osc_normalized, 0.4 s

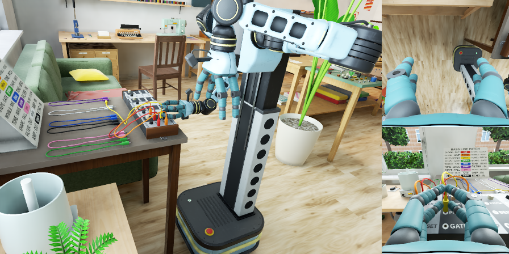R 343 -67 87, 100 0 4, 0 -100 -1, 0, tips 19 -7 131, 19 7 132, -19 11 131, -19 -11 131. L 367 363 291, 0 0 -100, 0 -100 0, 112, tips 19 66 131, 19 -66 131, -19 -66 131, -19 66 131. Base. Camera 699 867 525, -42 -79 -46, -90 43 8

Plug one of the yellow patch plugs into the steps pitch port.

[0.000, 0.000, 0.000, 0.000, 0.000, 0.000, 0.99, -0.001, -0.034, 0.020, 0.000, 0.059, 0.033, 0.000, 0.054, 0.033, 0.000, -0.054, 0.034, 0.000, 0.000, 0.000, 0.000, 0.000, 0.000, -1.00, 0.000, 0.000, 0.000, 0.000, 0.000, 0.000, 0.000, 0.000, 0.000, 0.000, 0.000, 0.000, 0.000, 0.000, 0.000]
